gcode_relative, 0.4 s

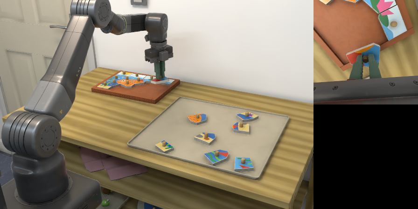R 756 14 85, 0 0 -100, 91 -40 0, 11. Base. Camera -525 -791 683, 76 49 -44, 52 -85 -5

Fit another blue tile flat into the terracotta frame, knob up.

G91 G1 X10.6 Y24.3 Z0.1 A-0.1 B0.3 C16.6 S7.4
